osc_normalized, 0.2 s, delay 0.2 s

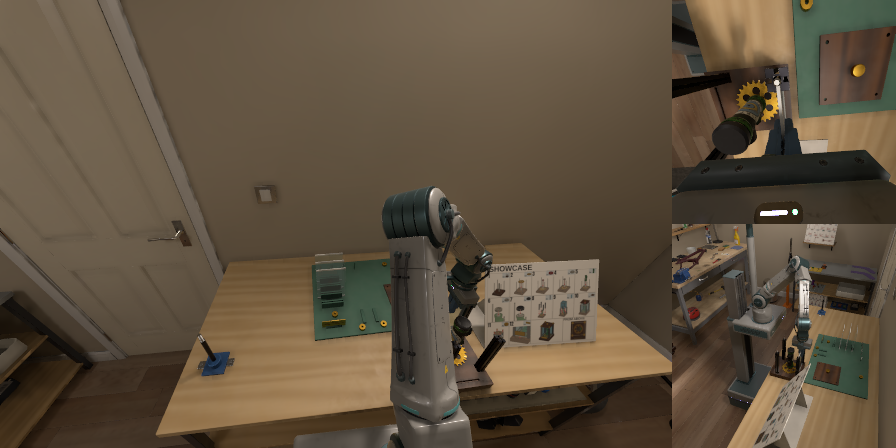R 441 -277 169, 0 0 -100, 100 2 0, 2. Base. Camera 12 142 811, 83 -7 -55, -9 -100 0

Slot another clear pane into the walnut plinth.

[0.000, -0.002, 0.018, 0.000, 0.000, 0.000, 0.63, 0.000, 0.000, 0.000]
